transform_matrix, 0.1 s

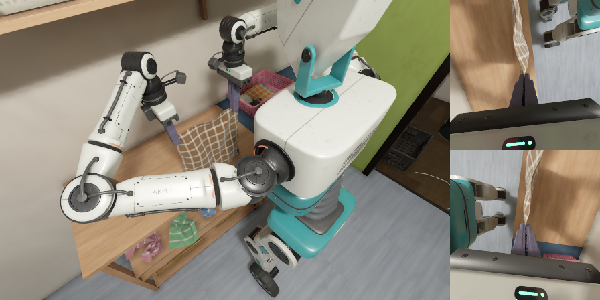R 348 21 311, 0 5 -100, 100 -7 0, 2. L 365 270 311, 0 -5 -100, -100 7 0, 2. Base. Camera -118 419 773, 54 -38 -75, -66 -75 -9
right matrix: 0.067 0.998 0.003 0.348 0.996 -0.067 0.053 0.021 0.053 0.000 -0.999 0.311; gripper: 0.002
left matrix: -0.066 -0.998 -0.001 0.365 -0.996 0.066 -0.054 0.270 0.054 -0.003 -0.999 0.311; gripper: 0.002
base: 0.000 0.000 0.000

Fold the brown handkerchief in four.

right gripper: 0.000
left matrix: -0.065 -0.998 -0.001 0.365 -0.996 0.065 -0.055 0.270 0.055 -0.003 -0.999 0.311; gripper: 0.000
